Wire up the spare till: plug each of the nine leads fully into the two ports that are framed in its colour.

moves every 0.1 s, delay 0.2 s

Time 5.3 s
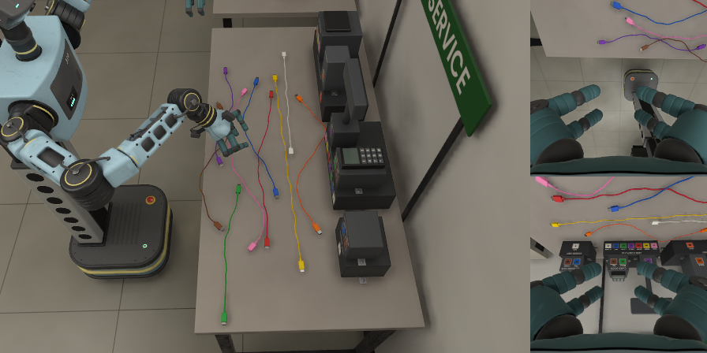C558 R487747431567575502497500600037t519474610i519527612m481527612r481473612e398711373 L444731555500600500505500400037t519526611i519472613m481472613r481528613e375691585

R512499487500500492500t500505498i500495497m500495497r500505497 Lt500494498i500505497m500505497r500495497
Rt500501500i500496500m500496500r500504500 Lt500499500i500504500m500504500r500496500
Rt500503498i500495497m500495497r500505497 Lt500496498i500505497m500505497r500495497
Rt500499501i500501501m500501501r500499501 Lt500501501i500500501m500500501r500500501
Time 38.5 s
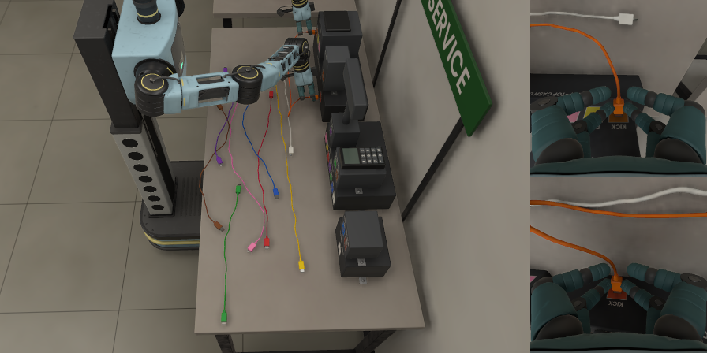C558 R542808532527595487500514599018t519483609i519517609m481510628r481483631e485737478 L540784596524597503495499600017t519517609i519484609m481487629r481514630e458723627

R506501498 L506502499
R506501498 L506501500
R507501498 L507501500
R507502499 L508501500
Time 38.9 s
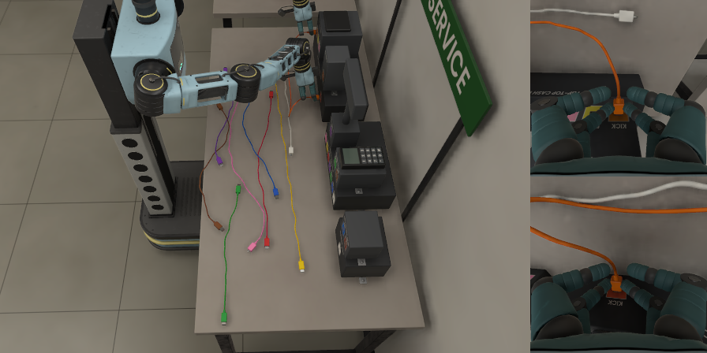C558 R543808532527595487500514599018t519483609i519517609m481510628r481483631e484737479 L541784596523597503495499600017t519517609i519484609m481487629r481514630e459723626

R508502499 L509502499e505497497
R509503499 L509503499
R509503498 L509503499
L509504500
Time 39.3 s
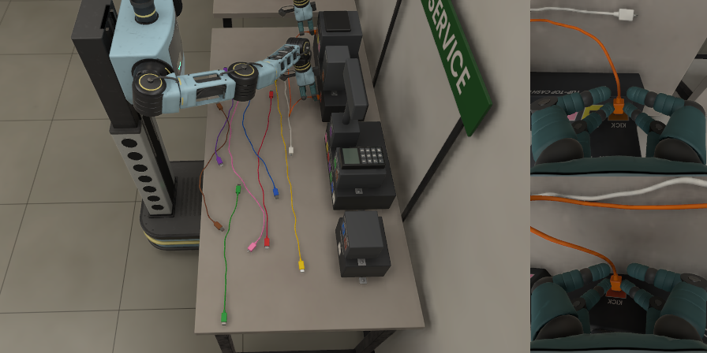C558 R543808532527595487500514599018t519483609i519517609m481509627r481482631e483737481 L541784596524597503495499600017t519517609i519484609m481487629r481514630e460723625

R508503498
hold
hold
hold
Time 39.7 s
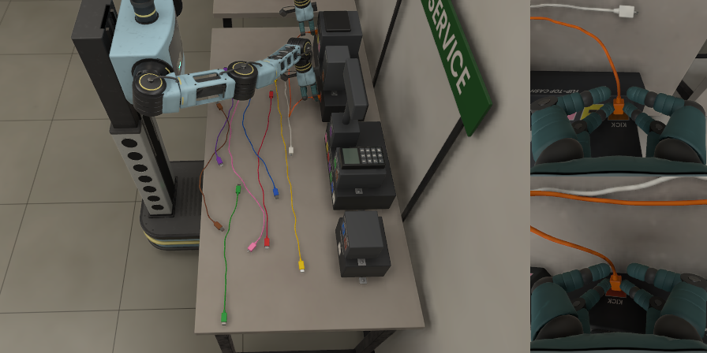C558 R544808532528595487501514599018t519483609i519517609m481509627r481482631e483738482 L542784596524597503495499600017t519517609i519484609m481487629r481514630e461722625

hold
R506502498
R507503499
hold
hold
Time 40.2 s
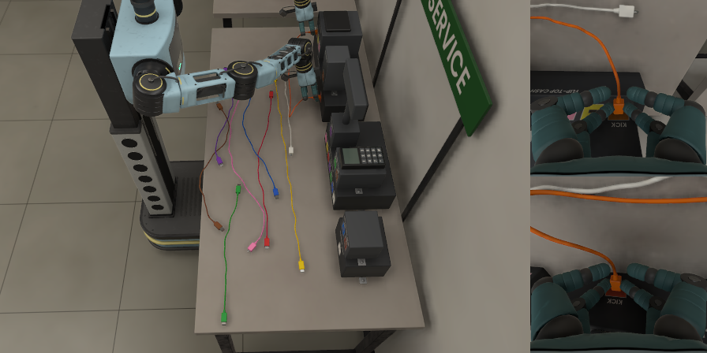C558 R545808532528595487500514599018t519483609i519517609m481509627r481482631e482738483 L542784596524597503495499600017t519517609i519484609m481487629r481514630e461722625

L506502499500500501500
hold
hold
R502501498 L502501499
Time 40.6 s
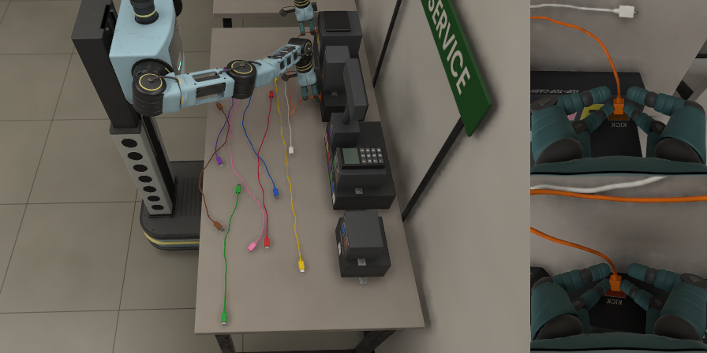C558 R545809533528595487501514599018t519483609i519517609m481508627r481482631e482738484 L542784596523597503495499600017t519517609i519484609m481487629r481514630e461722625

R499499498 L498499499
R499499498
hold
hold
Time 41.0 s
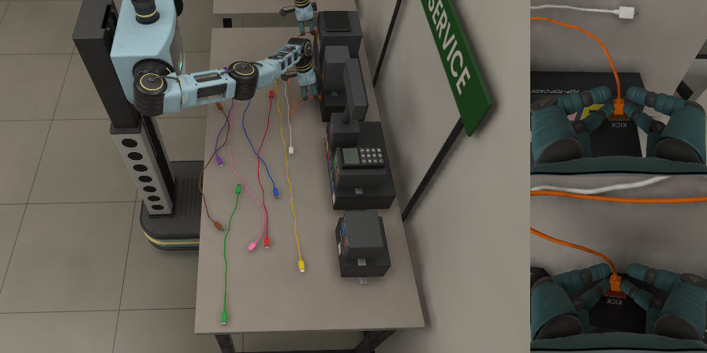C558 R544808533528595487501514599018t519483609i519517609m481508627r481482631e483737481 L542784596523597502495499600017t519517609i519484609m481487629r481514630e460722626

L499499499
hold
Rm500505499r500496500
Rm500506499r500493500
Rr500491499
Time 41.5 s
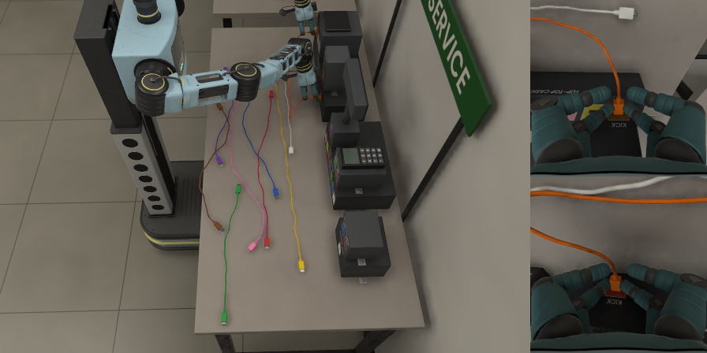C558 R544808532527595487501514599018t519483609i519517609m481509627r481481631e484737481 L542784596523597503495499600017t519517609i519484609m481487629r481514630e460722626

R498500499m500506498r500494500
Rm500509502r500501500
Rm500507503
Rm500502503r500504501
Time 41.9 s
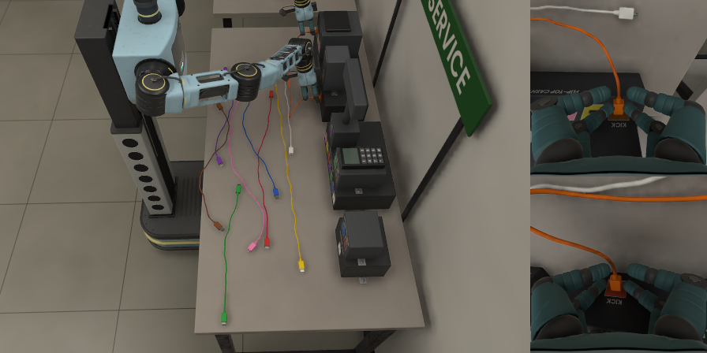C558 R545809533527595487500514599018t519483609i519517609m481516626r481474630e484737481 L542784596523597502495499600017t519517609i519484609m481487629r481514630e460722626

Rm500500502
Rm500500502r500502500
Rm500502502
Rm500502502r500501500
hold
Rm500500501
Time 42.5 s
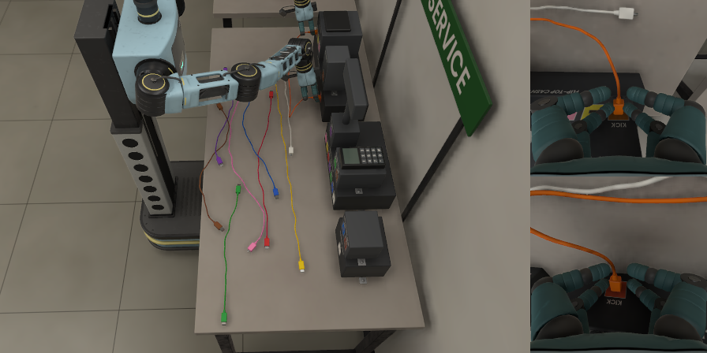C558 R544809533527595487500514599018t519483609i519517609m481521631r481479631e484737481 L542784596523597503495499600017t519517609i519484609m481487629r481514630e459722626

hold
Lm500495500r500505500
Lm500493499r500507499
Lm500494498r500506498
Lm500493499r500508499
Lm500495501r500504501
Lm500498502r500501502
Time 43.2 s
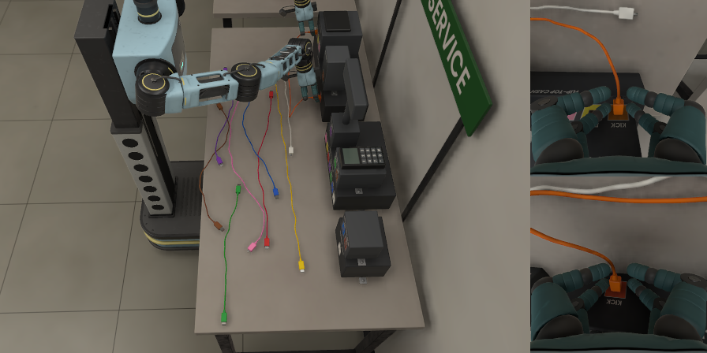C558 R544809533527595487500514599018t519483609i519517609m481521631r481479631e484737481 L542784596523597503495499600017t519517609i519484609m481481628r481519629e459722626

Lm500500502r500499502
Lm500501502
Lr500499501
hold
hold
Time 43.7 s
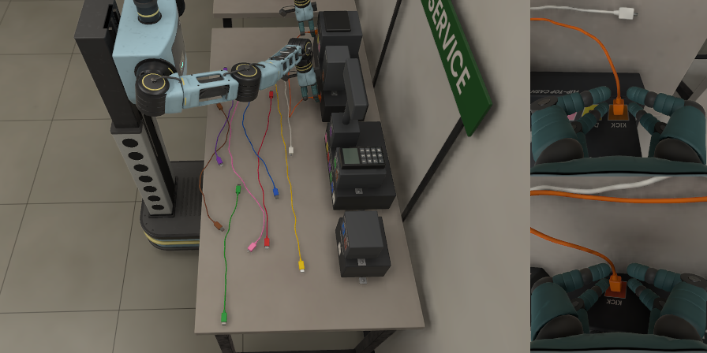C558 R544809533527595487500514599018t519483609i519517609m481521631r481479631e484737481 L542784596523597503495499600017t519517609i519484609m481479631r481521631e459722626

R494491498 L494491498
R489483497500501500500 L489484498
R484472493500506500500e511482482 L483480499500496500500
R482468488501513500500 L479481500500492500500
R483472479502522500500 L479486500500484500500
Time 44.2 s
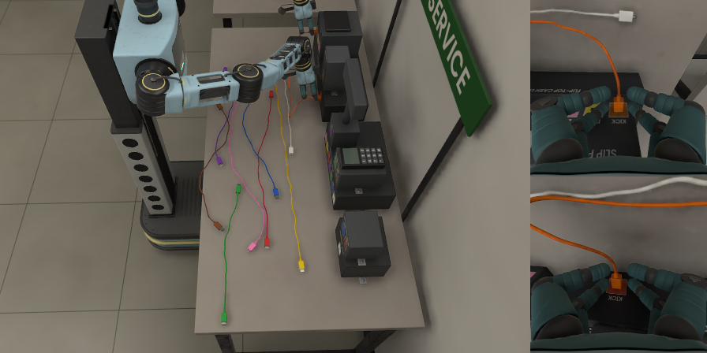C558 R542804532527595486502514599018t519483609i519517609m481521631r481479631e486735476 L539780596523597503494499600017t519517609i519484609m481479631r481521631e457721628

R484481471503529500500 L482490499500477500500
R485490464503534500500 L484494498500470500500
R485496460503537500500 L484496497500466500500
R486499459503538500500 L484497498500463499500e501496499
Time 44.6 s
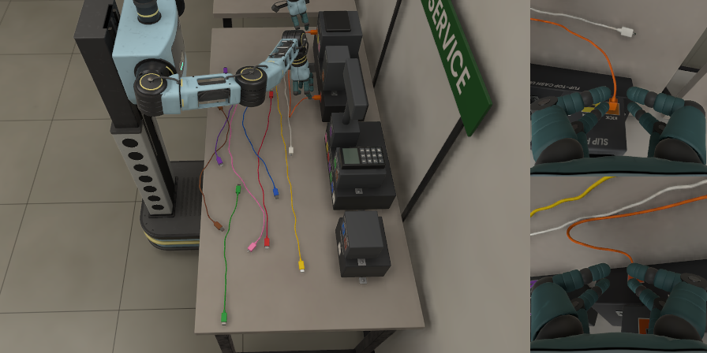C558 R536797524523596482531511595018t519483609i519517609m481521631r481479631e489730466 L533776596522597508471499596017t519517609i519484609m481479631r481521631e454720630

R486500458503539499500 L484497499500462499500
R487500458502539499500e501500469 L485497500500462499500
R488500457502539499500 L485498500500463500500
R489500457502538498500 L486500501500463500500
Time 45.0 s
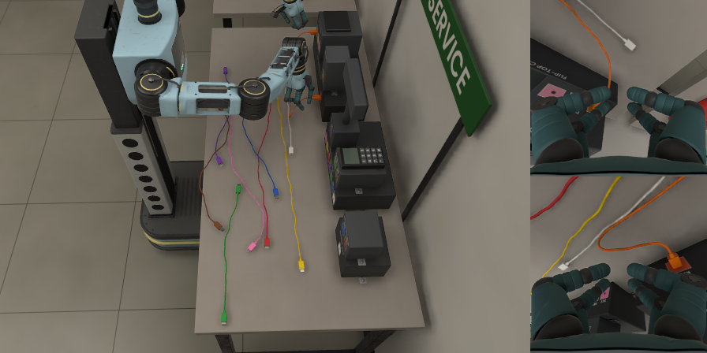C558 R532796512516596477565507576018t519483609i519517609m481521631r481479631e490731458 L528776596519597516437500578017t519517609i519484609m481479631r481521631e454719630

R489501457502538498500 L486502501501463500500
R489501457501538498500 L487504502501463500500
R489501457501537498500 L489505502501464500500
R490501460501533498500 L492508502501467499500
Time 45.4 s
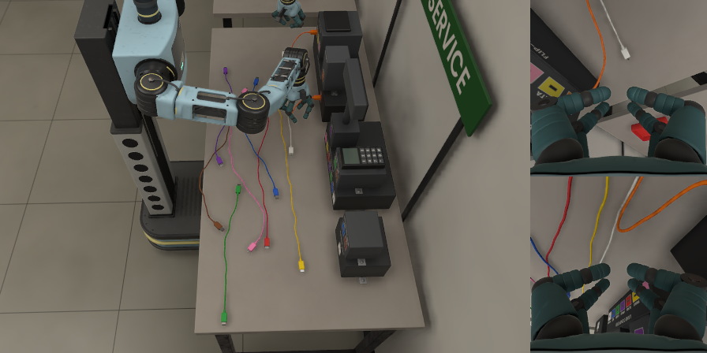C558 R528797496506596474594503535018t519483609i519517609m481521631r481479631e489731443 L523776597509597523408500538017t519517609i519484609m481479631r481521631e456719629

R492500465500528498500e493499473 L494509501501472499500
R493501471500521499500 L495510501501479500500e505500496
R494500478500515499500 L496509501500485500500e503501498
R496500486 L497506501
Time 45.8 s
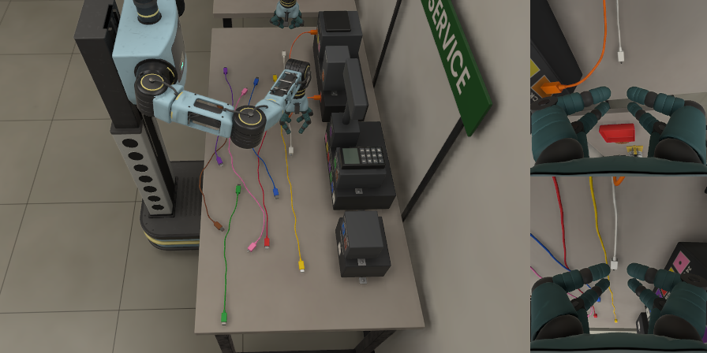C558 R525797483500597474600500500018t519483609i519517609m481521631r481479631e487732432 L521779598501597526400500504017t519517609i519484609m481479631r481521631e458721628

R497499494500504500500
hold
hold
hold
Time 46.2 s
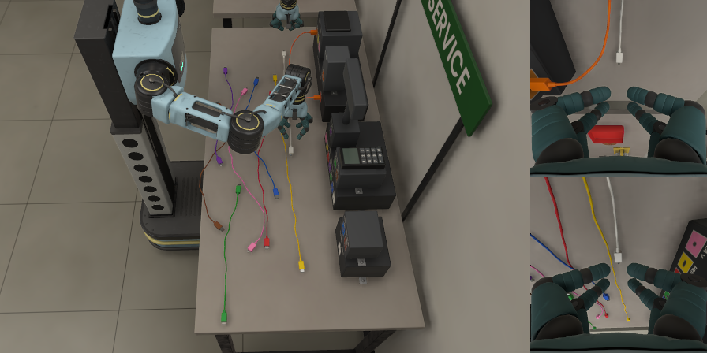C558 R524797480498597474600500492018t519483609i519517609m481521631r481479631e486732429 L520781598499597526400500497017t519517609i519484609m481479631r481521631e458721628

L499499499
hold
R499505499500499500500 L499503498
R499515499500498500500 L499510497
R498525500500497500500 L499522496
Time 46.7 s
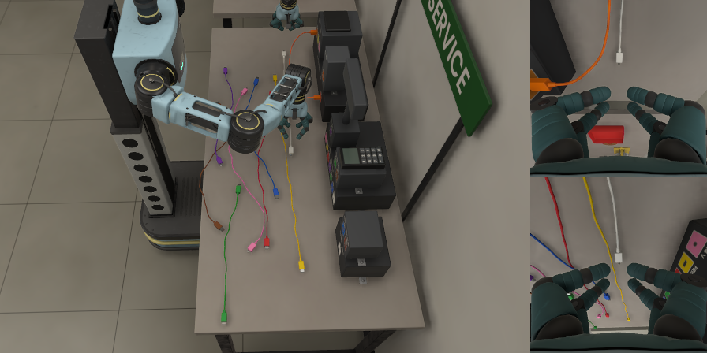C558 R524797480498597474600500493018t519483609i519517609m481521631r481479631e486732430 L520781598499597526400500497017t519517609i519484609m481479631r481521631e458721627

R498532500500496499500 L498534495500501500500
R498533500 L498545495500502500500
R498530500500497499500 L498553496
R499524500 L498555497500502499500e507518493
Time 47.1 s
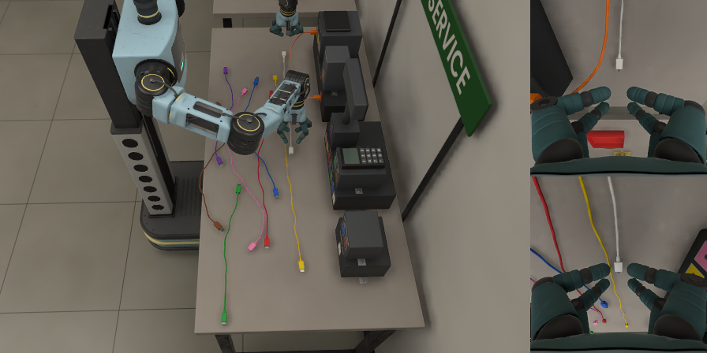C558 R524806480499597474600500496018t519483609i519517609m481521631r481479631e486735431 L520789597499597526400500498017t519517609i519484609m481479631r481521631e459723627

R499517500500499500500 L498551498500502499500e508516492
R499511499 L498542499
L498531499
L498519497
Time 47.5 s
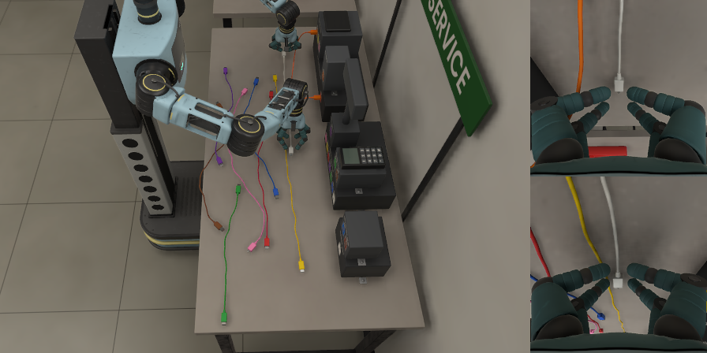C558 R524814481499597474600500498018t519483609i519517609m481521631r481479631e485739432 L520809596500596526400500500017t519517609i519484609m481479631r481521631e462730624

L499509492
L499503488
L500500486
L499499489
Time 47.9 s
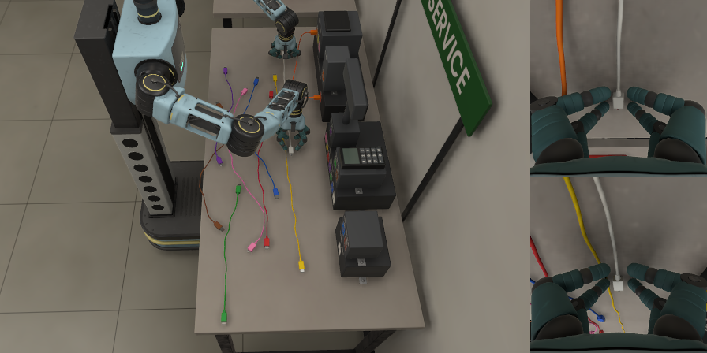C558 R524815481499597474600500498018t519483609i519517609m481521631r481479631e485740432 L520814594500597526400500500017t519517609i519484609m481479631r481521631e463732623

hold
L499499497
hold
hold
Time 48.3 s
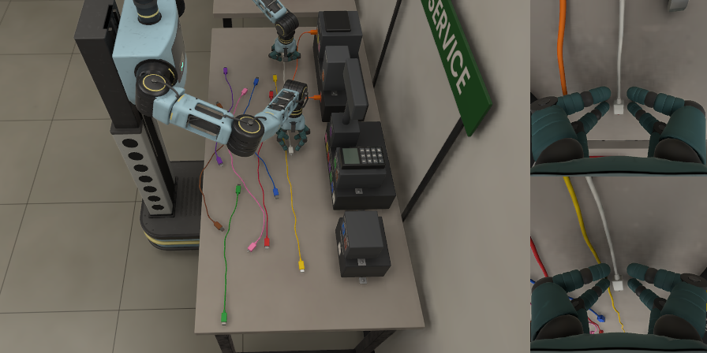C558 R524815480499597474600500498018t519483609i519517609m481521631r481479631e485740432 L520814591500597526400500500017t519517609i519484609m481479631r481521631e464733622

Rm500491499r500511498
Rm500485495r500515495
Rm500485495r500515495
Rm500486494r500514494
Rm500486494r500514494
hold
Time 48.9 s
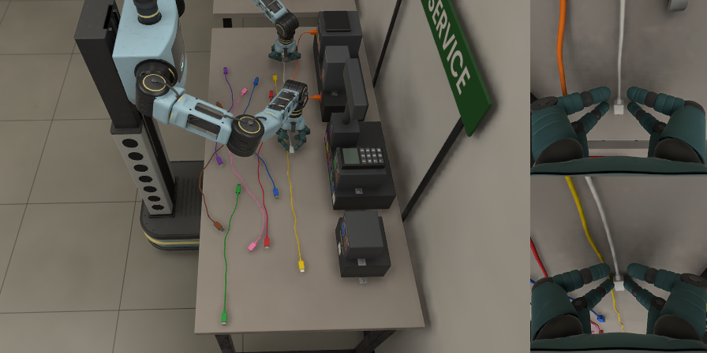C558 R524815480499597474600500498018t519483609i519517609m481514630r481486629e485740432 L520814591500597526400500500017t519517609i519484609m481479631r481521631e464733622

Rm500486494
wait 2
Lm500509500r500490499
Lm500515495r500485495
Lm500515495r500485495
Lm500515494r500486494
Lm500514494r500486494
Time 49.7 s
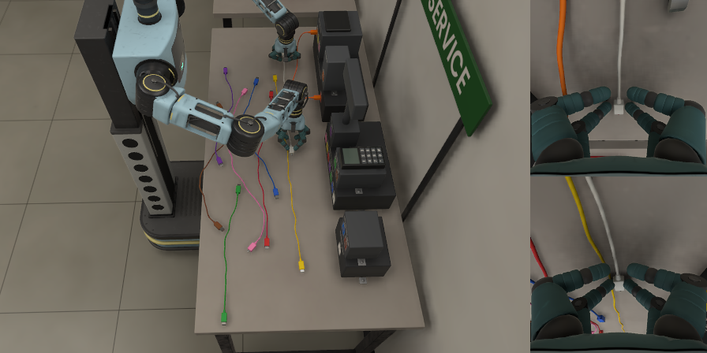C558 R524815480499597474600500498018t519483609i519517609m481514630r481487629e485740432 L520814591500597526400500500017t519517609i519484609m481485630r481514630e464733622

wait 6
L499499500
hold
hold
R499493500 L499491500
R498485500 L498480499
R497474501 L496464498
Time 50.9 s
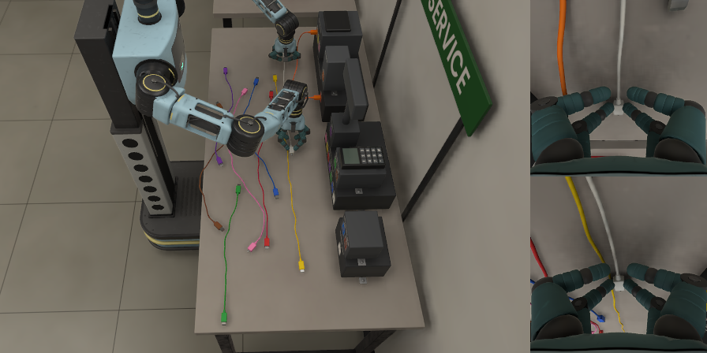C558 R524815480499597474600500498018t519483609i519517609m481514630r481487629e485740432 L520814592500597526400500500017t519517609i519484609m481486630r481513629e464733622

R493465502e502483495 L494451496
R490457504 L492439494
R487452505 L490431492e495474507
R486455506 L489433492
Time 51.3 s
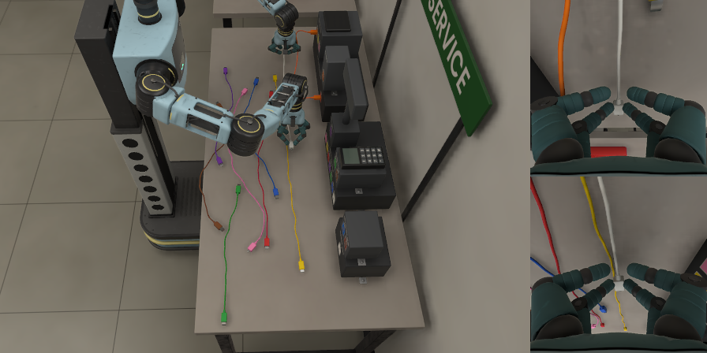C558 R523806481500597474600500498018t519483609i519517609m481514630r481487629e485737431 L519802591501597526400501500017t519517609i519484609m481486630r481513629e462729624

R487461506 L490441493
R490470505 L492456494500500501500
R493479503 L494469496
R496488501 L496482498
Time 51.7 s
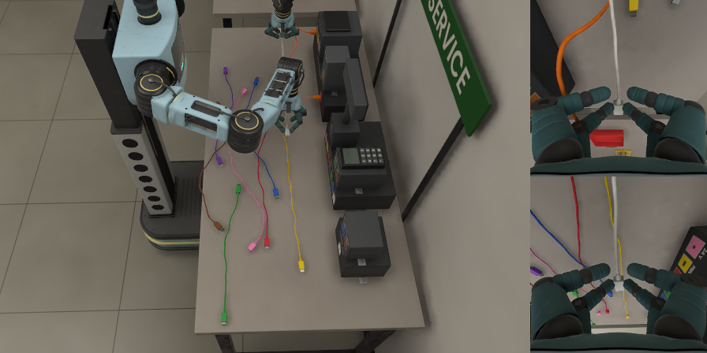C558 R518790483500597474600499498018t519483609i519517609m481514630r481487629e486729429 L515779588501597526400501501017t519517609i519484609m481486630r481513629e459720626

R497495500
L499497499
hold
hold
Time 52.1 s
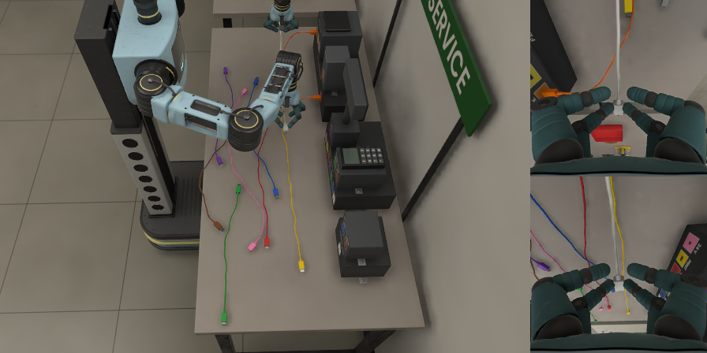C558 R517787484500597474600500498018t519483609i519517609m481514630r481487629e486728429 L515775588500597526400500501017t519517609i519484609m481486630r481513629e459719627

hold
hold
hold
R499500500
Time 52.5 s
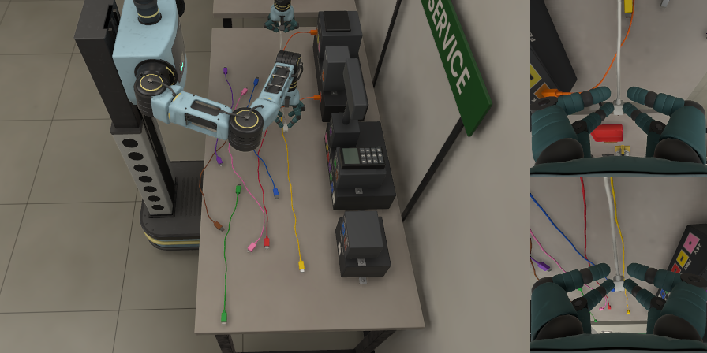C558 R517787484499597474600500498018t519483609i519517609m481514630r481487629e486728429 L515775588500597526400500500017t519517609i519484609m481486630r481513629e459719626

hold
hold
B500497500
B501490500
B502478500
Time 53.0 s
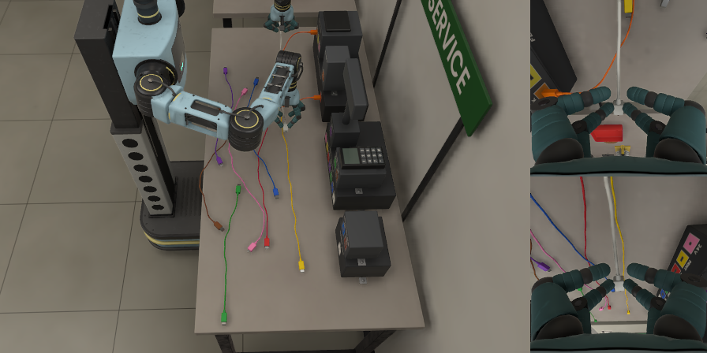C558 R517787484499597474600500498018t519483609i519517609m481514630r481487629e486728429 L515775588500597526400500500017t519517609i519484609m481486630r481513629e459719626

B503466499
B503455499
B504446499
B505438499
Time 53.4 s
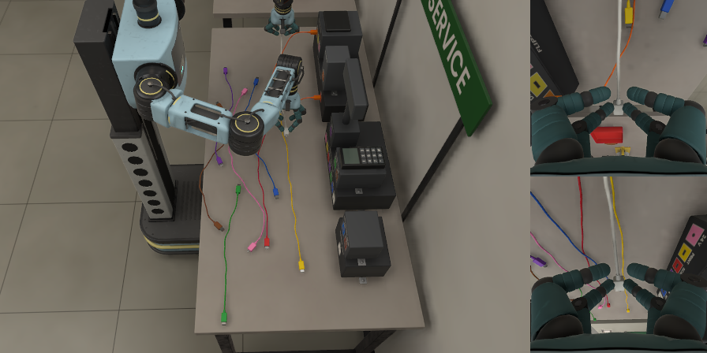C558 R519787475499596474600500498018t519483609i519517609m481514630r481487629e487728416 L516775578500597525400500501017t519517609i519484609m481486630r481513629e461719614

B505433499
B505431499
B505431498
B505432498
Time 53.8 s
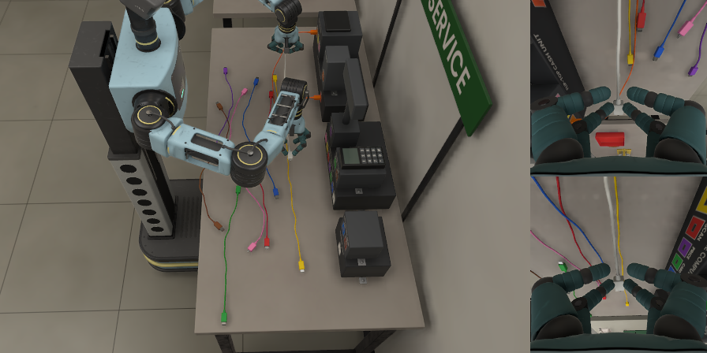C558 R521787452499597474600500497018t519483609i519517609m481514630r481487629e489728397 L519775556500597526400500501017t519517609i519484609m481486630r481513629e463719594

B505435499
B505441499
B504450499
B503459499
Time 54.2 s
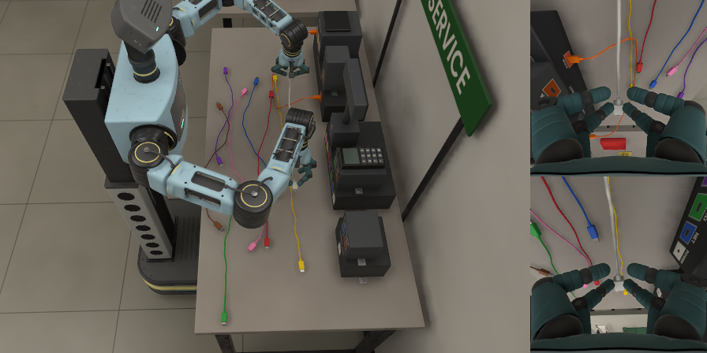C558 R524787420499597474600500497018t519483609i519517609m481514630r481487629e493728363 L522775524500597526400500501017t519517609i519484609m481486630r481513629e467719561

B502470500
B501482500
hold
hold
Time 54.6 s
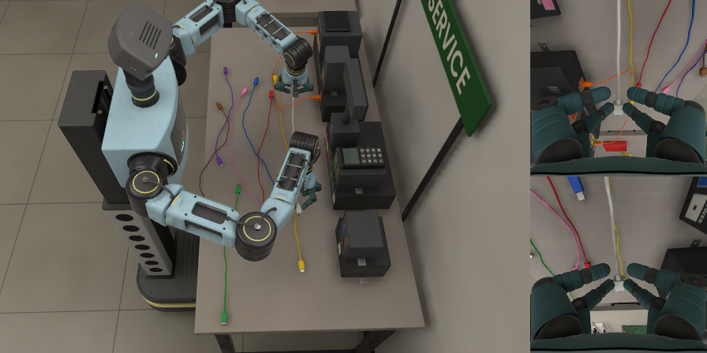C558 R526787404499597474600500497018t519483609i519517609m481514630r481487629e494728350 L524774508500597526400500501017t519517609i519484609m481486630r481513629e469719547

hold
hold
hold
hold
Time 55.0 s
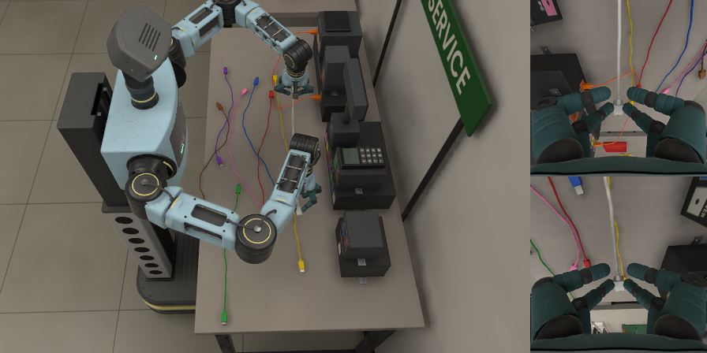C558 R526787405499596474600500497018t519483609i519517609m481514630r481487629e494728350 L524775509500597526400500501017t519517609i519484609m481486630r481513629e469719547

hold
hold
hold
R499500497500496500500 L499500492500504500500
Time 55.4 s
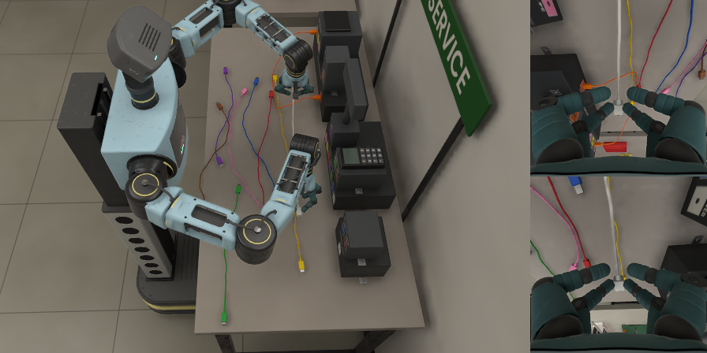C558 R526787404499597474600500497018t519483609i519517609m481514630r481487629e494728349 L524775508500597526400500501017t519517609i519484609m481486630r481513629e469719547

R499501493500491500500 L499502481500508500500
R499501488500484500500 L499505466500514500500
R499502484500478500500 L499508454500520500500
R499503480500472500500 L499510441500526500500
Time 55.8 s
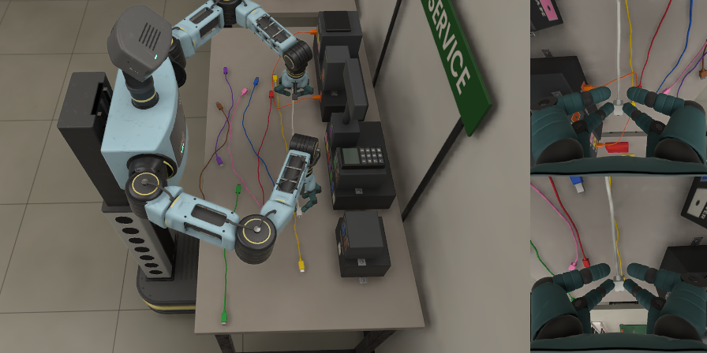C558 R526787404500597474600500501018t519483609i519517609m481514630r481487629e494728349 L524775506501597526400500505017t519517609i519484609m481486630r481513629e470719546

R500504477500468500500 L499511432500530500500e531501467
R500505475500465500500 L499513427500533500500
R500507474500464500500e482497471 L499513425499534499500
R500509473500463500500e480496471 L500513425499534500500
